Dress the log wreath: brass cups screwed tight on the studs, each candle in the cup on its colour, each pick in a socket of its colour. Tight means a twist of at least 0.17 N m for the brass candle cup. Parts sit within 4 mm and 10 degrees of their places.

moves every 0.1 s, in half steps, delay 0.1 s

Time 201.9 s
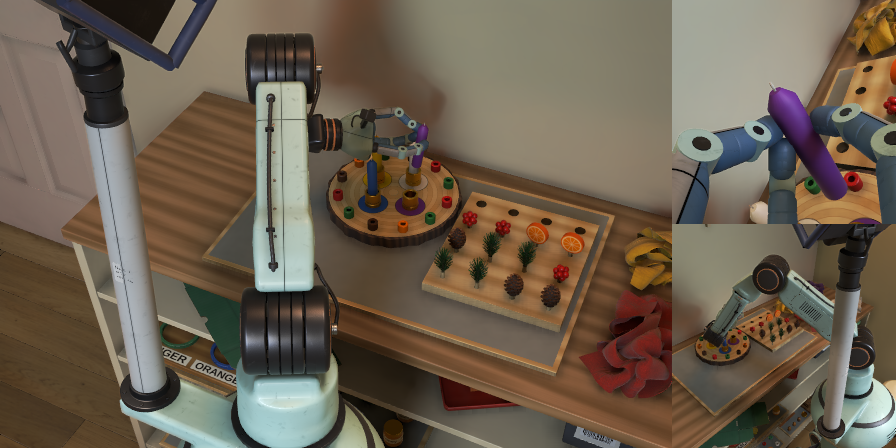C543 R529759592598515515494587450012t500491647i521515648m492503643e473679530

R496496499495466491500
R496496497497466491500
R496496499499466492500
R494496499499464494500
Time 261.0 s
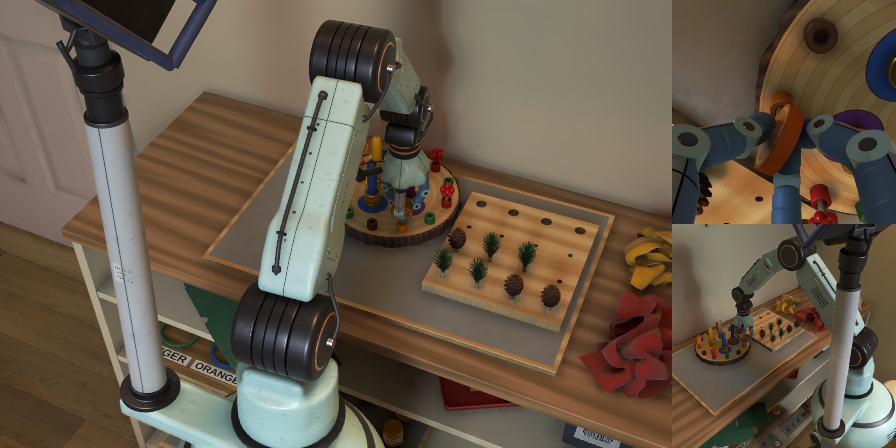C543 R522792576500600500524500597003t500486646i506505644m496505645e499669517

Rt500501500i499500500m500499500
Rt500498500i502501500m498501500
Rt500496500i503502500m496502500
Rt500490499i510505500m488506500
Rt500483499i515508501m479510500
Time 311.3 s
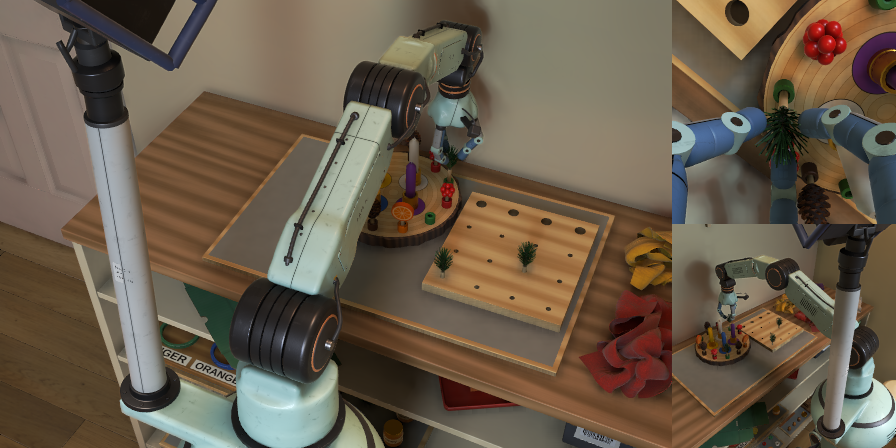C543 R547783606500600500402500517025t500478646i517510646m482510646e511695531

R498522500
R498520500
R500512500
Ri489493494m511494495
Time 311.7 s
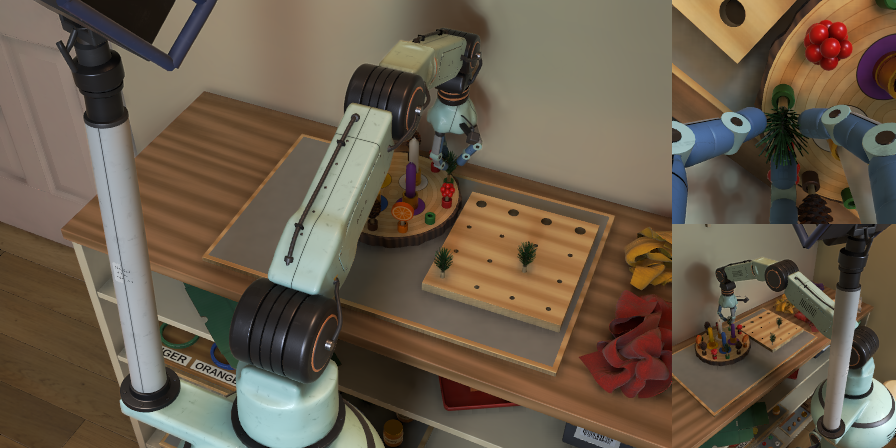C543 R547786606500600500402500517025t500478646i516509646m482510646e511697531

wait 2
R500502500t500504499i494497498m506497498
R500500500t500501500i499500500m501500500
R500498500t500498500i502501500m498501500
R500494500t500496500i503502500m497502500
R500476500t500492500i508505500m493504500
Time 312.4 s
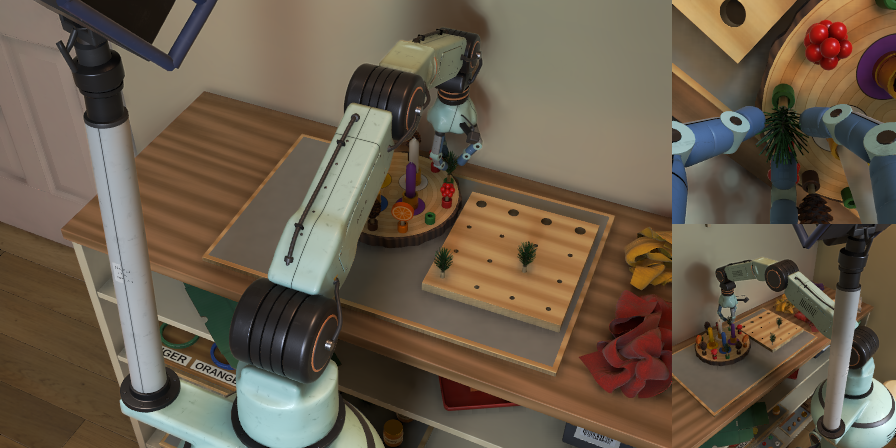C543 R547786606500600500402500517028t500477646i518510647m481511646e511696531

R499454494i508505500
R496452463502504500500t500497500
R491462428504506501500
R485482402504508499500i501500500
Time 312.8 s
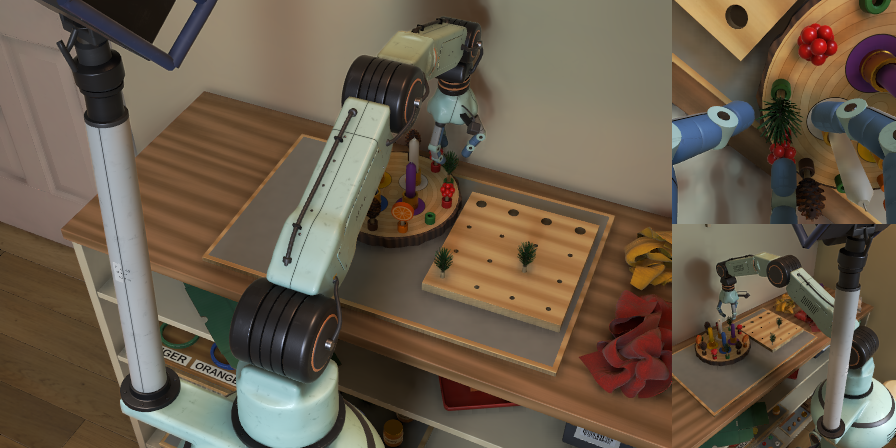C543 R546778603500600501402500519043t500470646i525515646m475515646e510689528

R484500394504510499500
R485508390504512499500
R485510390504512499500
R483512390504512499500t500499500
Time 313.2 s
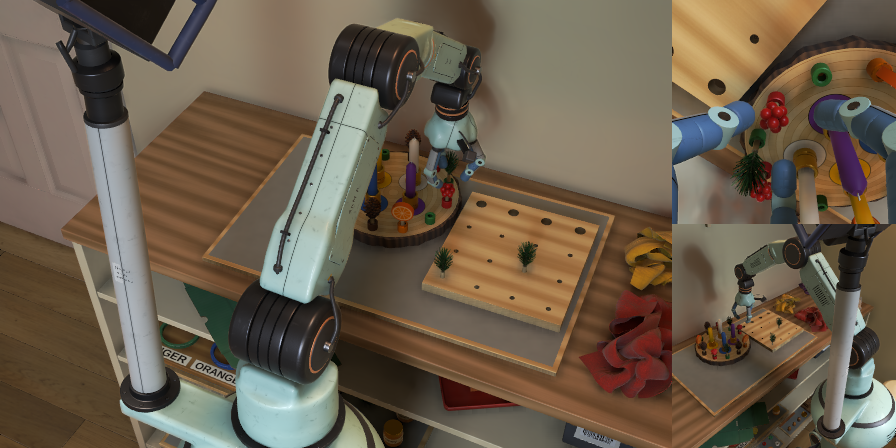C543 R543777581502600506403500526044t500470646i526515646m474515646e506668513

R483514392504514499500
R485516392502514498500
R484522394502514498500
R489536419502510500500
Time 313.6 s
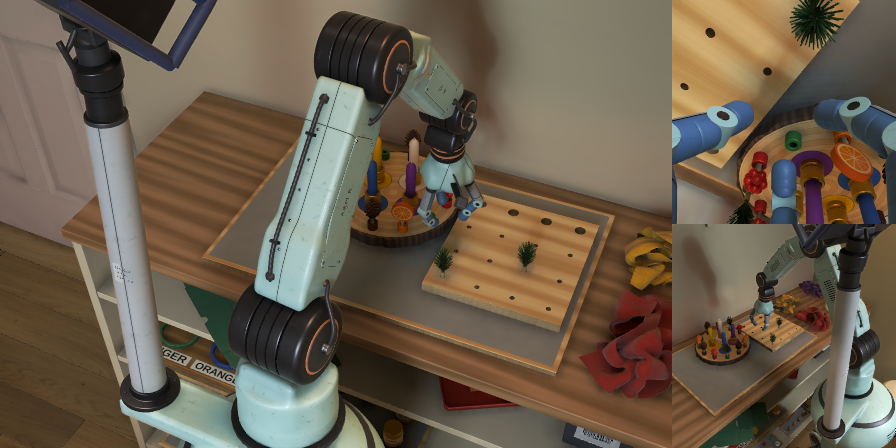C543 R540779557504599510407500536045t500469646i527515646m474515646e502656499

R492548446500508500500
R496550475
R499542492
R500524500
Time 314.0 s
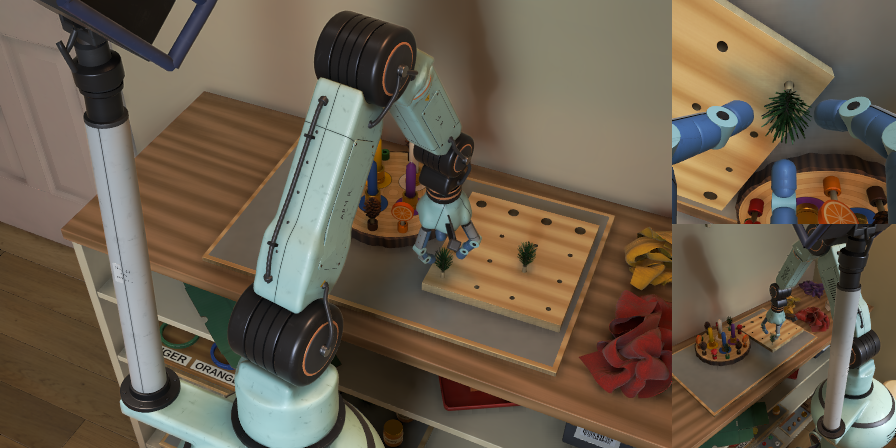C543 R537789544505599511409500541045t500469646i527515646m474515646e504655497

R500508500
hold
hold
Rt500504500i496498500m504498500
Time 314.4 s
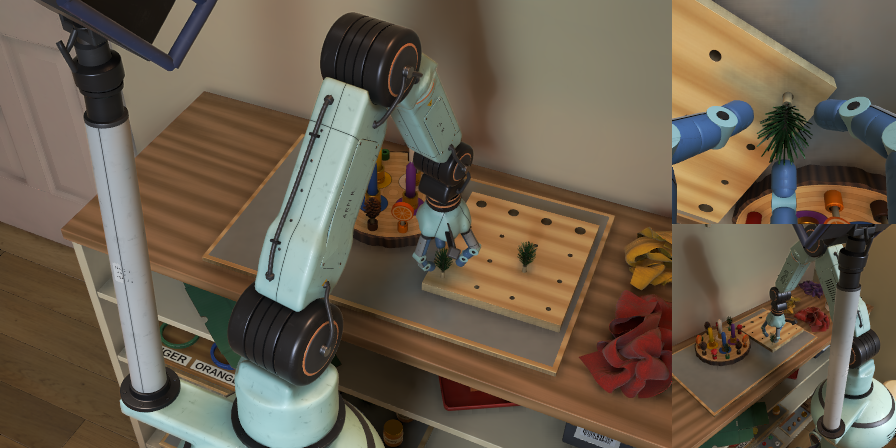C543 R537792544505599510409500541045t500469646i527515646m474515646e505657499

hold
Rt500504500i496498500m504498500
Rt500504500i496498500m504498500
Rt500504500i496498500m504498500
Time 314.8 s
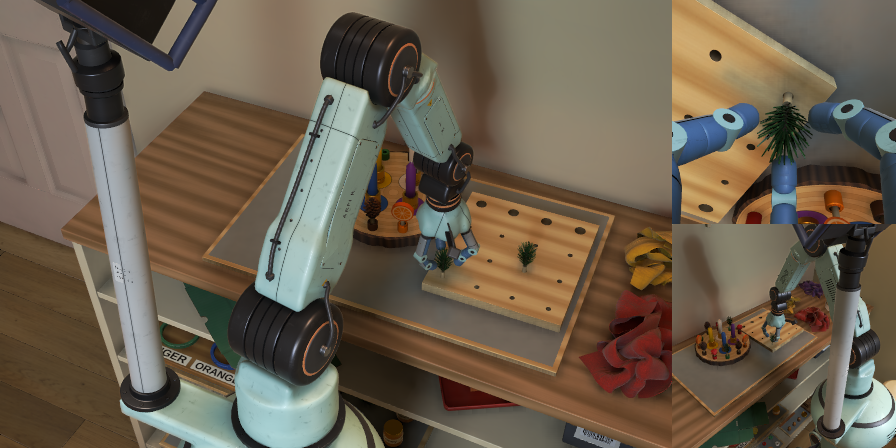C543 R537792544505599510409500541036t500474646i523513646m478513646e505657499

Rt500504500i496498500m504498500
Rt500504500i496498500m504498500
Rt500504500i496498500m504497500
Rt500502499i497498498m503498498
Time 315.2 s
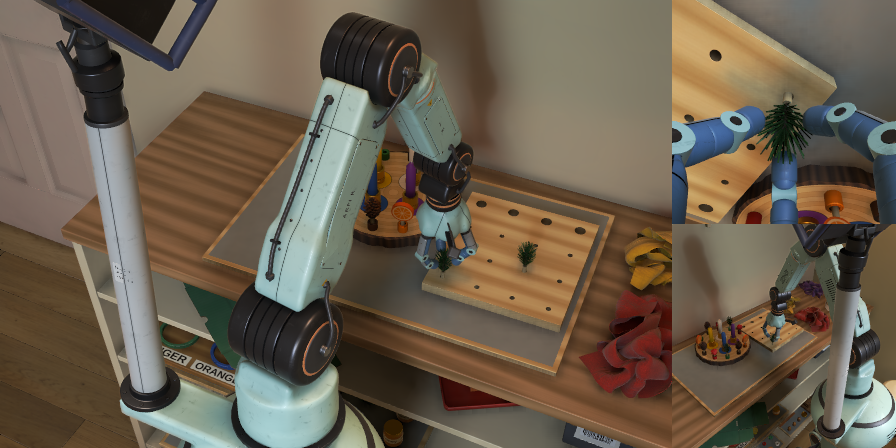C543 R538792544505599510409500541028t500478647i519511647m481511647e505657499

Rt500505497i492495496m508495496
Rt500509495i488493493m512493493
Rt500509496
Ri489493495
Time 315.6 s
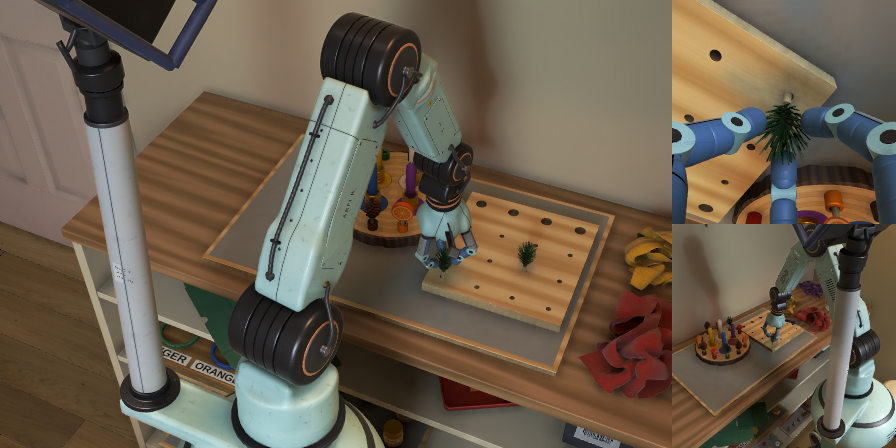C543 R538792544505599510409500541026t500479646i518510646m482510646e505657499

Rm511494495
hold
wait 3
R502496500
R502480500
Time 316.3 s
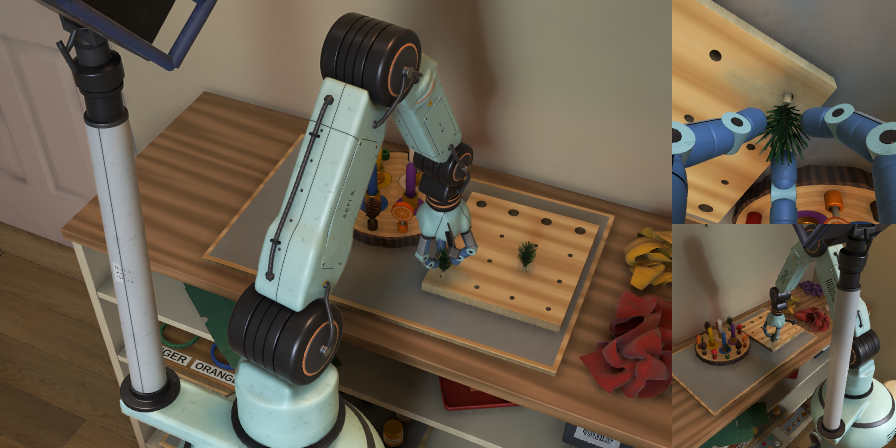C543 R538792544505599510409500541026t500479646i518510646m482510646e505657499

R500460500
R498438502
R497420506
R496408514
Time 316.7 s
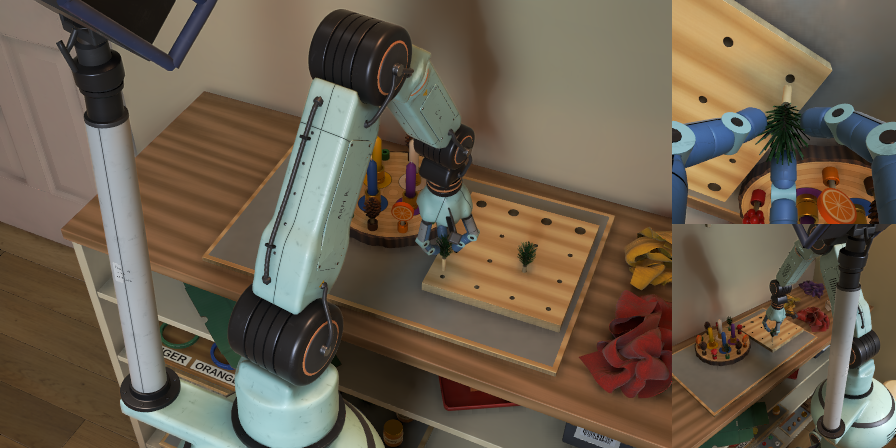C543 R538783544505599510409500541026t500479646i518510646m482510646e502653494

R494406525500498500500
R489412543500494500500
R484422560500492502500
R481442578500490502500
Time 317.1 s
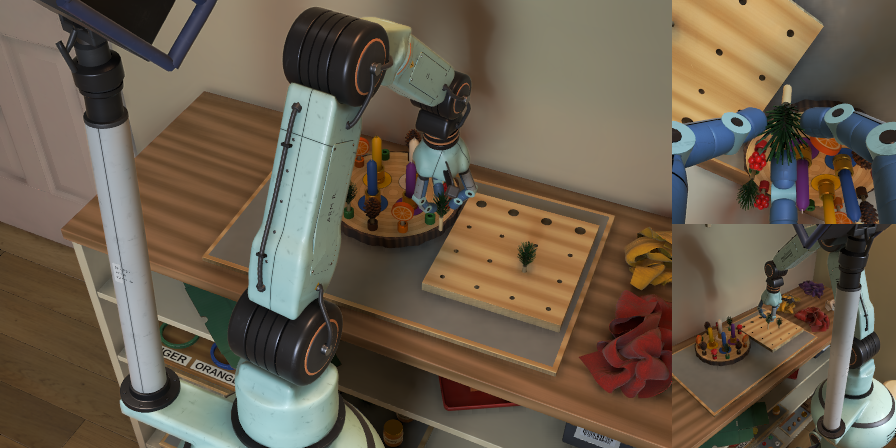C543 R536763550505599511408501539026t500479646i518510646m482510646e494647486

R477464592500490500500
R474482597500490500500
R474492599502490500500m512495495
R474498601502490500500
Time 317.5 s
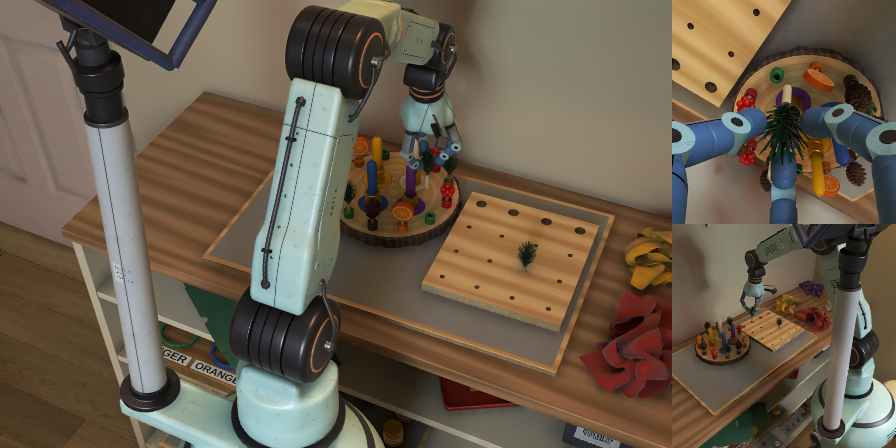C543 R531754571504599510405501532026t500479646i518510646m482510646e494651494

R474500601502490500500
R474500601502492500500
R474500599502494500500
R476500599500494500500
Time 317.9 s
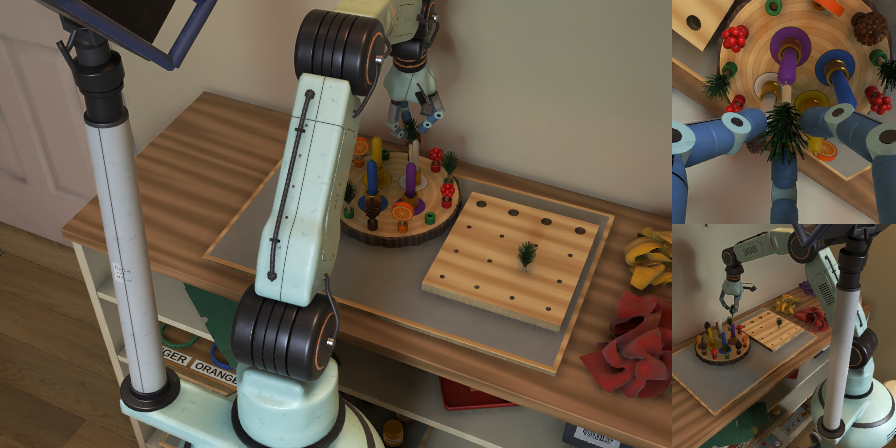C543 R526753591504599511403501526026t500479646i518510646m482510646e495660508

R476502599500494500500
R474508599502494500500
R477520596
R480540586502496500500
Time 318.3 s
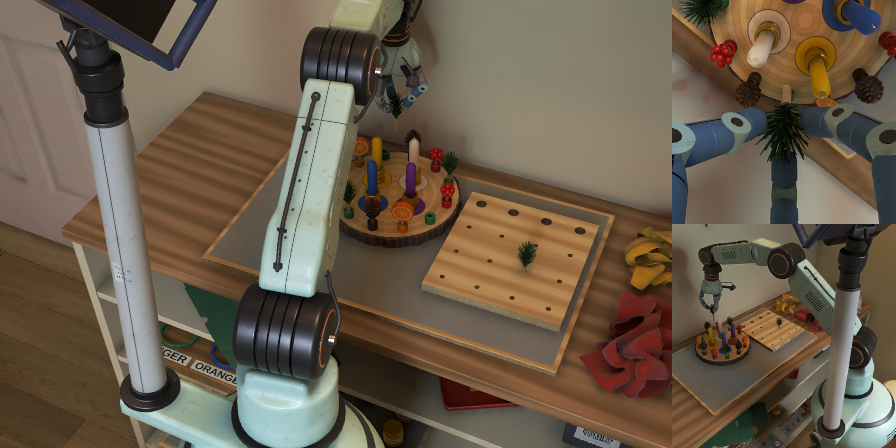C543 R519755616503599510402501521026t500479646i518510646m482510646e495675524

R482562576
R487580557
R492586535
R495570517
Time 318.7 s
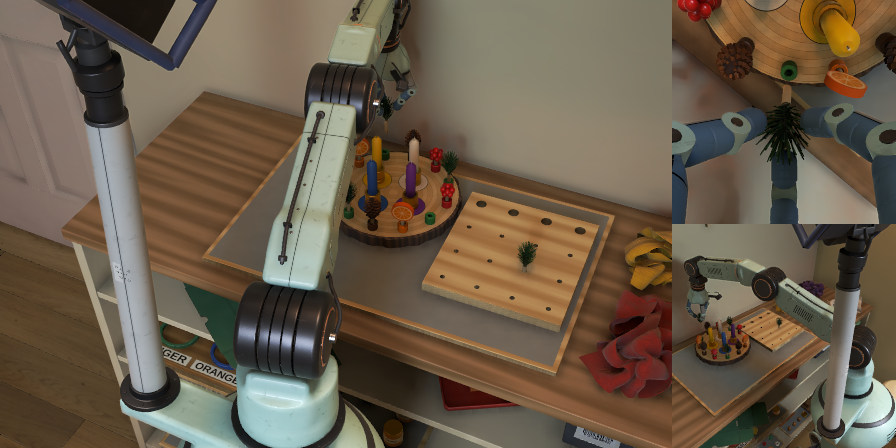C543 R516770630503599510402501520026t500479646i518510646m482510646e495699538

R499548508
R500526502
hold
hold
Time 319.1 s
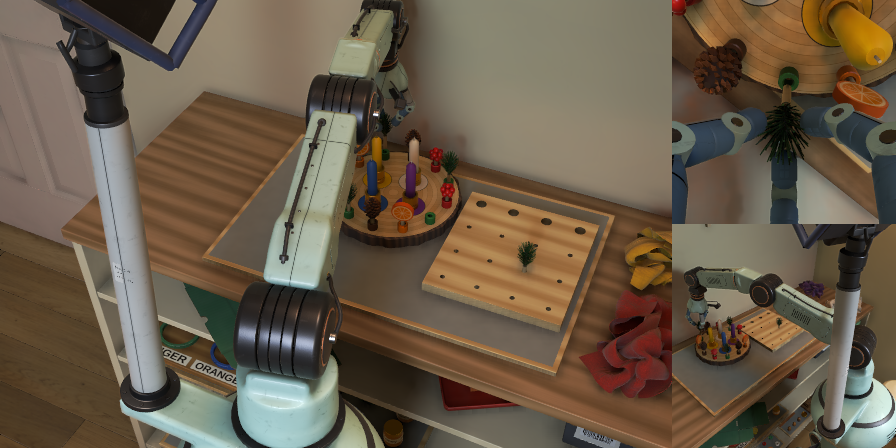C543 R516779631503599511402500520026t500479646i518510646m482510646e495706541

hold
hold
R500508500
R500514500
R500516500
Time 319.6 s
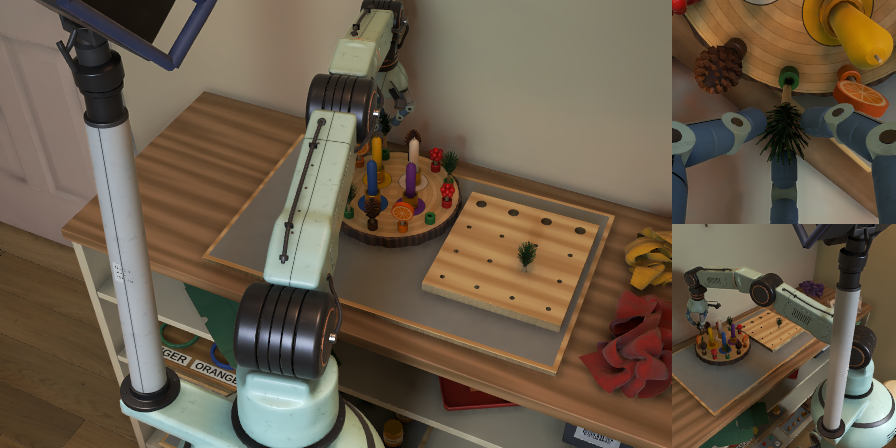C543 R516779631503599511402500520026t500479646i518510646m482510646e495705540

R500518500
R502520500
R502520502
R502520502
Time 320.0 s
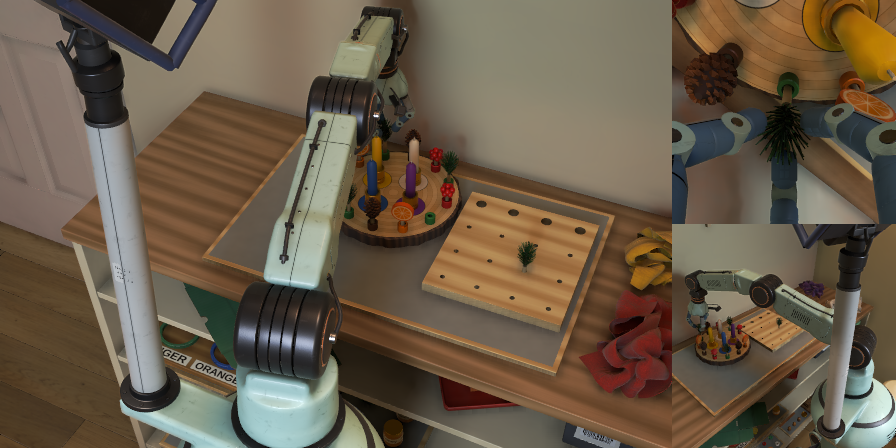C543 R516783631503599511402500520026t500479646i518510646m482510646e495707541

R502522502
hold
R500506500
R500506500
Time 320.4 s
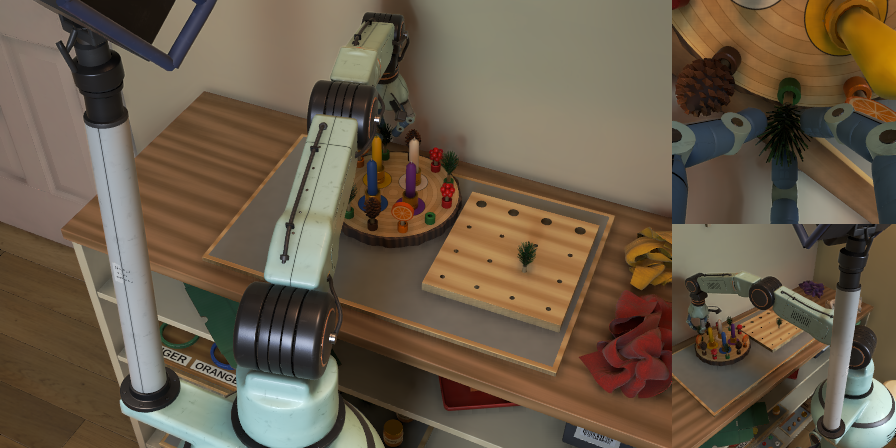C543 R516786632503599511402500520025t500479646i518510646m483511646e495709541

hold
Rt500506498i492494496m508495497
R500502500t500502499i497498499m503498499
R500500500t500499500i501501500m499501500
R500498500t500497500i503502500m498502500
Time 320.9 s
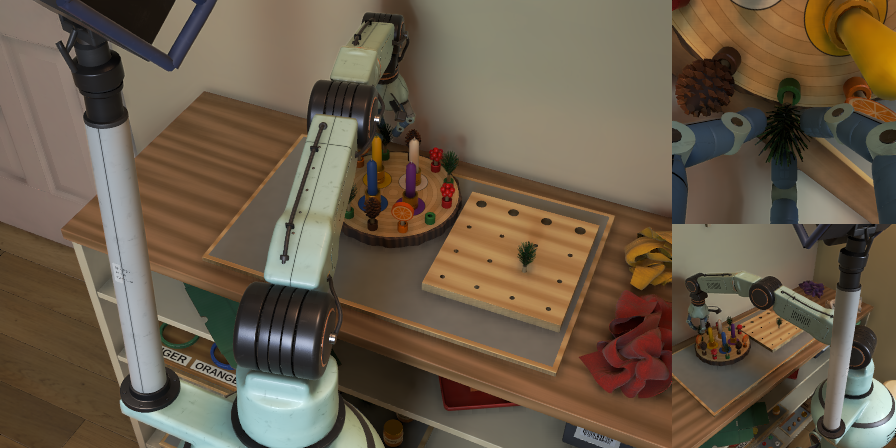C543 R516786632503599511402500520026t500478646i518510646m482511646e495709541

R500494500t500495500i504503500m496503500
R500474500t500492500i507504500m493504500
R503452496500502502500t500495500m494503500
R513436480498504502500t500497501
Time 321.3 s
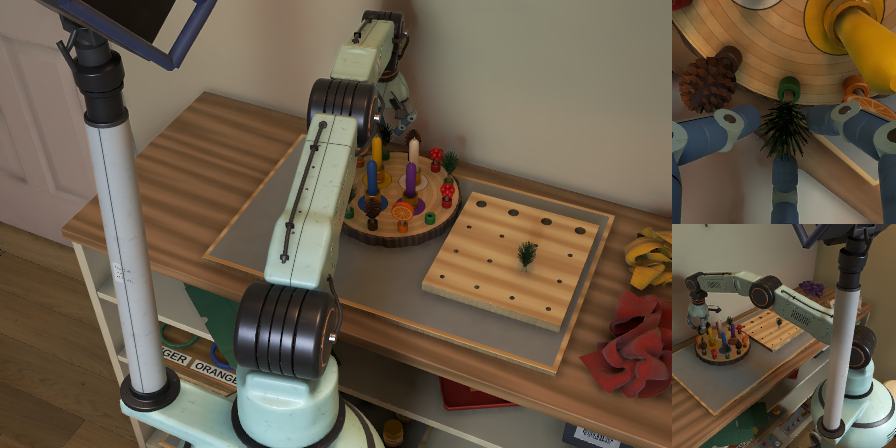C543 R516784632503599511402500520036t500473646i522513646m478513646e495707541

R529432460498508500500
R547448437498514500500
R557476420498516502500
R560496414496518501500
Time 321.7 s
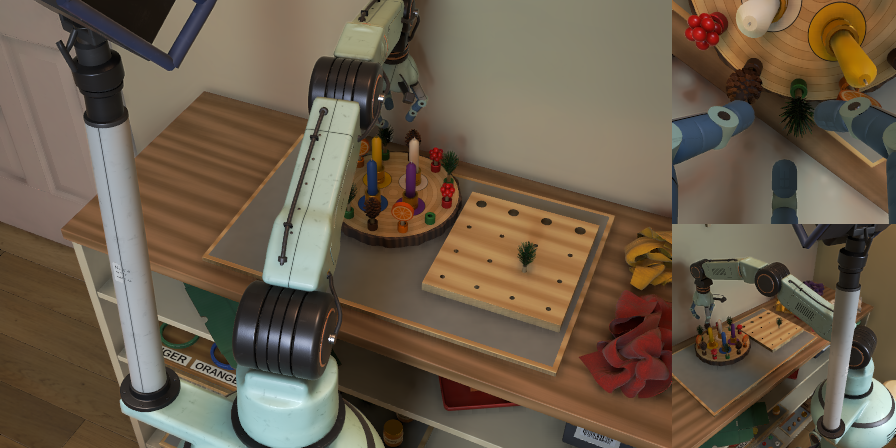C543 R520771626503599510403500524044t500470647i526515646m474515646e497692535

R562506415496520501500
R563512413496520501500
R563514411496520501500
R563514413496522501500
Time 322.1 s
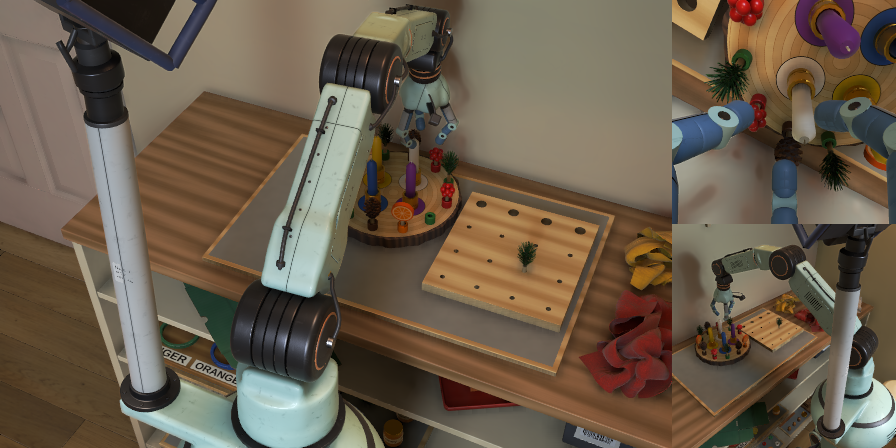C543 R535771604503600508408500540044t500470647i526515646m474515646e503678524

R562514415495524503500
R560512414495522503500
R562514415496522501500
R562514415496524501500
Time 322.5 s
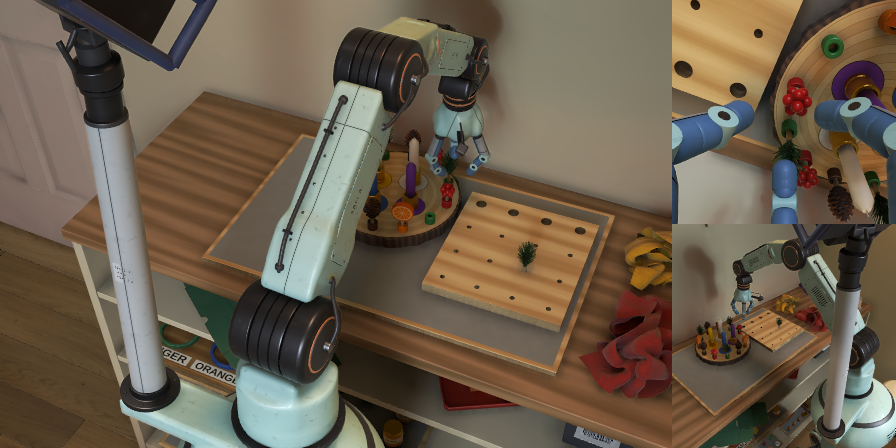C543 R549774585502600505416499555044t500470647i526515646m474515646e509672515

R561514412496526501500
R561512412496526501500
R562516415496524501500
R562520415498524502500
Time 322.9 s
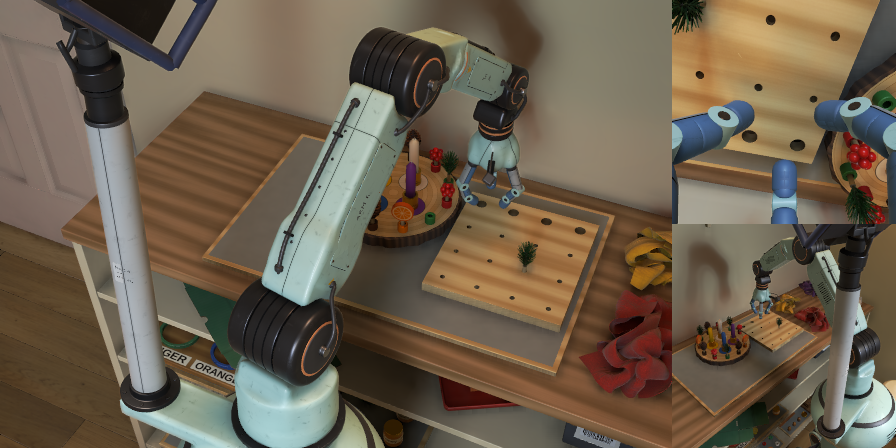C543 R561777568501600503427499568044t500470647i526515646m474515646e515668507

R557526420498524502500
R544538438498518500500
R528550462498510500500
R513548482
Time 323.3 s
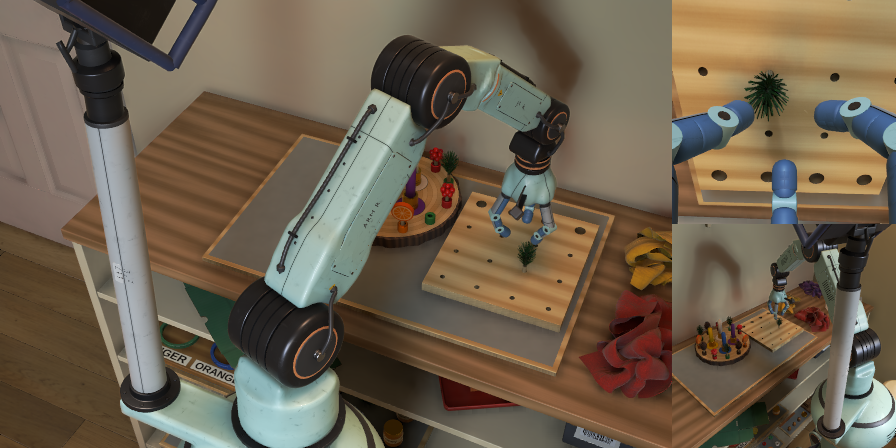C543 R574783548500600501441499581044t500470647i526515646m474515646e522669502

R503540494498502500500
R498522500
R500508502
hold
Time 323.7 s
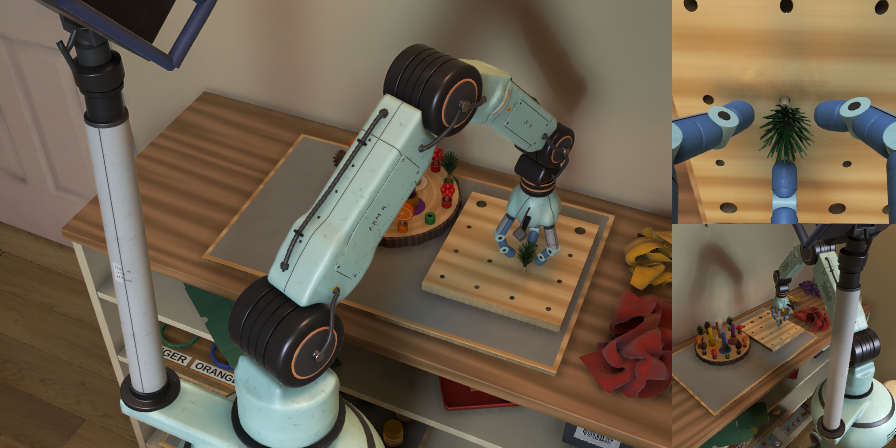C543 R576792546500600500443500582044t500470647i526515646m474515646e525673503

R500500500
Rt500506500i497498501m503498501
R498500498
Rt500506500i496498500m504497500
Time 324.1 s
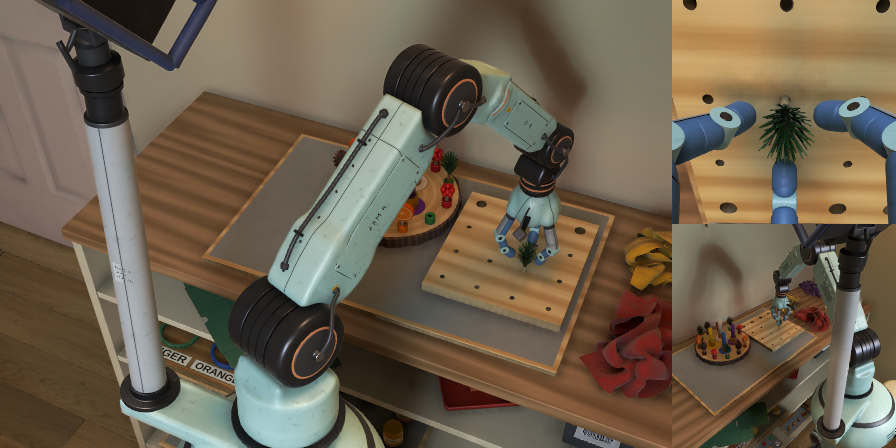C543 R576792546500600500443500582041t500473647i525515647m475515647e525673503

Rt500506500i495497500m505497500
Rt500505500i495497500m505497500
Rt500505500i495497500m505497500
Rt500506500i495497500m505497500
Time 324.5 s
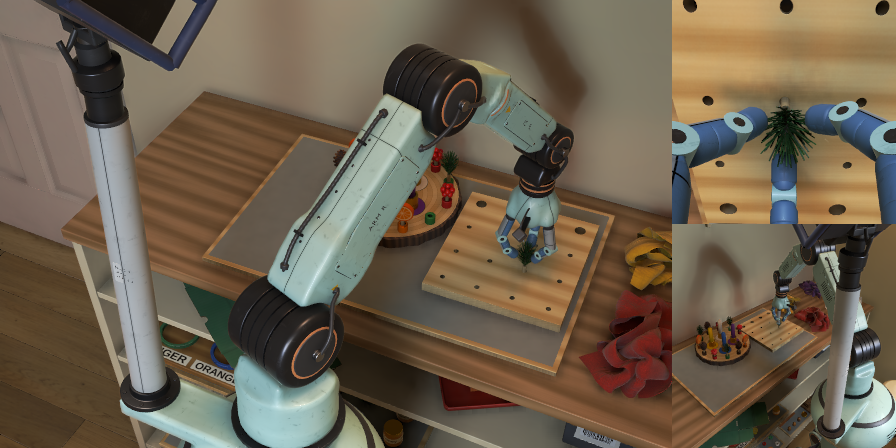C543 R576792546500600500443500582029t500480647i521512647m480512647e525673503

Rt500503498i496498498m504498498
R500496500t500506497i492495496m508495496
R498482500t500509495i487493493m513492493
R496464501
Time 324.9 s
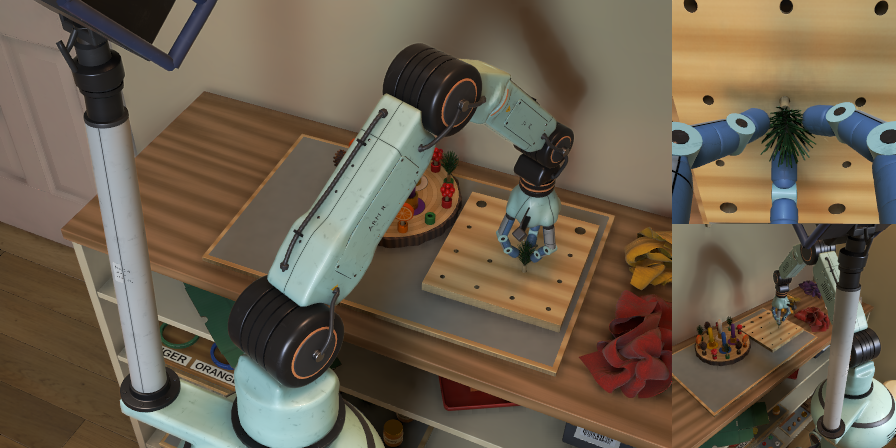C543 R576791546500600500443500582026t500481647i519511647m481511647e525672503

R481450515502498500500t500510496
R465448531500494500500t500509496
R446458548500494500500
R432472560500494500500
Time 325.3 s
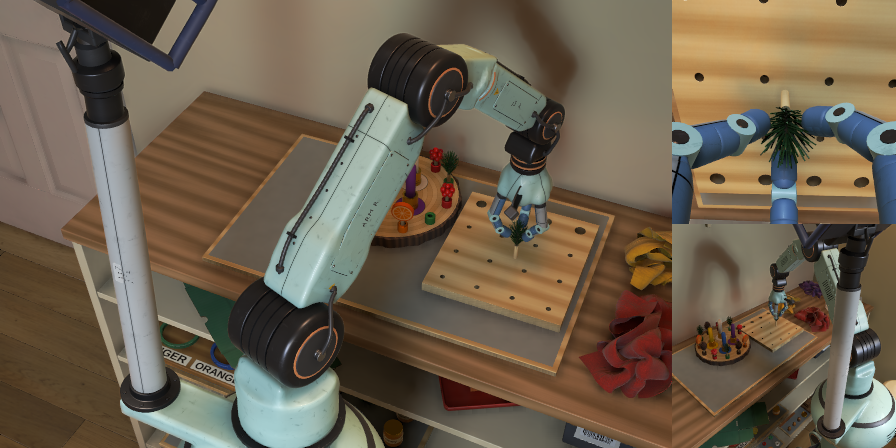C543 R570781550500600500441500581025t500481646i519511646m482511647e520667502

R425480567500492500500
R423484567500494502500
R423486565500494502500
R425488567500494500500
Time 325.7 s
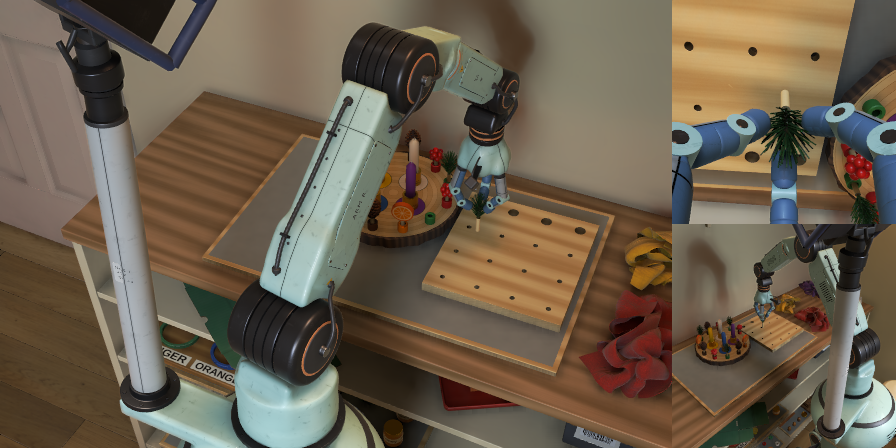C543 R554777565500600500437500578025t500481646i519511646m482511647e512665506

R427494565502494500500
R430504560502492502500
R448514544
R472522526500496500500
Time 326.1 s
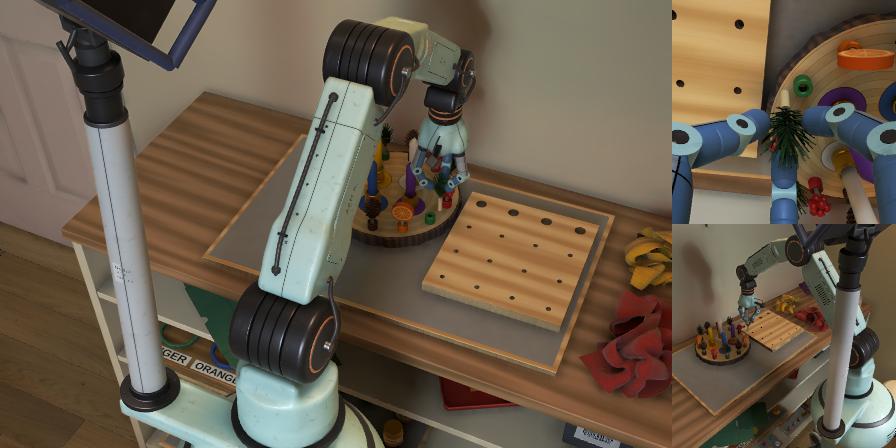C543 R538776578500600500433500574025t500481646i519511646m482511647e505667512

R488516512
hold
hold
hold
R501508496
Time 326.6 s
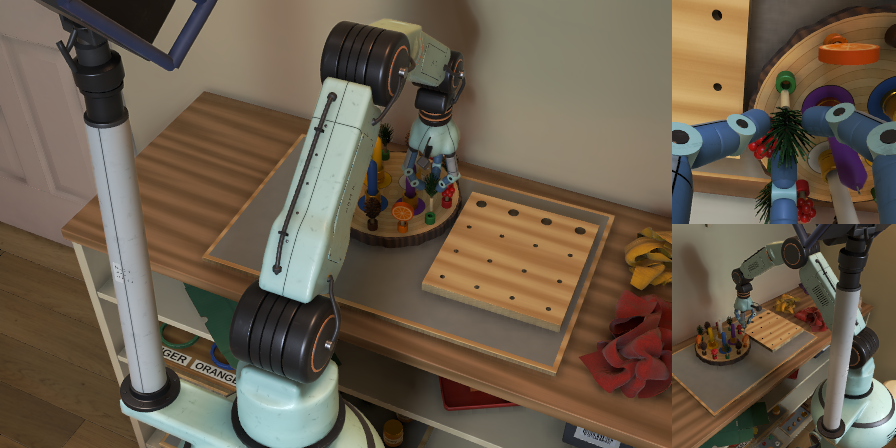C543 R536779581500600500432500573025t500481646i519511646m482511647e504669515

R499514496502500502500
R499518496
R498518498
R500520498
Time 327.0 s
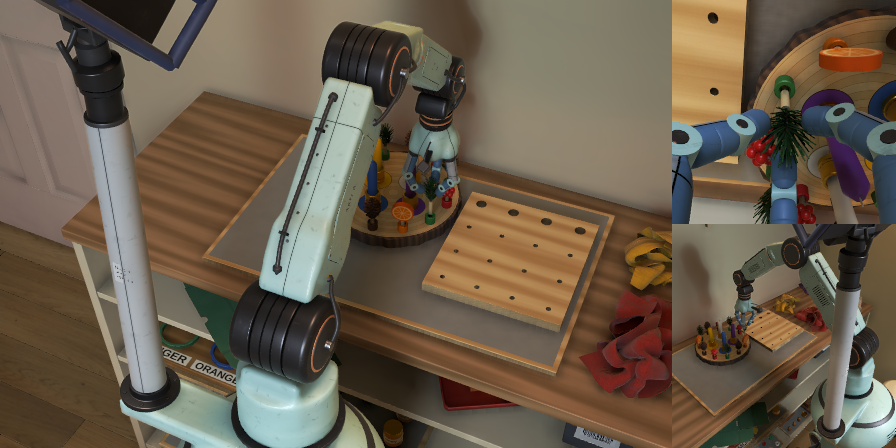C543 R535781580499600501432499573025t500481646i519511646m482511647e504669515

R502520498
R502522498
R502522498
hold
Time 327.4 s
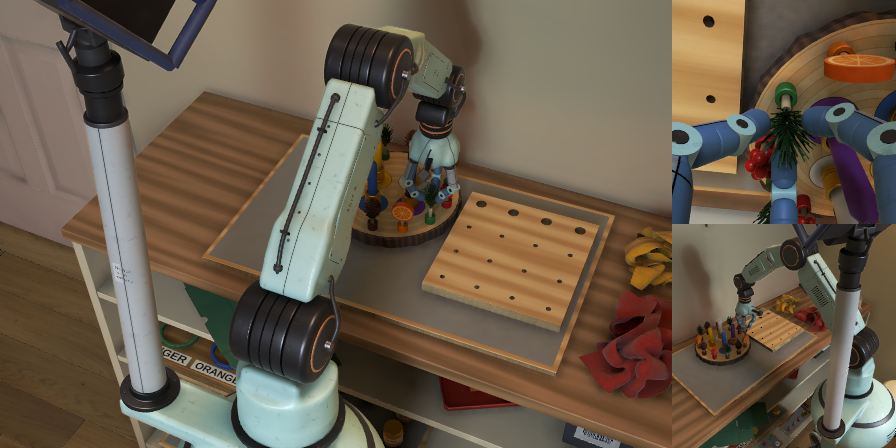C543 R536785580499600501432499573025t500481646i519511646m482511646e505671516

R500508498
R500508500
hold
R500506500t500507497i491495496m509494495
